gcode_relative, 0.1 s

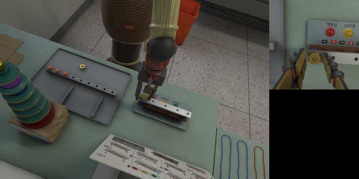R 635 99 108, -1 0 -100, 16 99 0, 36. Base. Camera 1016 -1 743, -53 8 -84, -6 99 13

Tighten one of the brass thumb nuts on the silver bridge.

G91 G1 X0.4 Y-0.2 Z0.9 A0.1 B0.0 C-0.3 S15.0
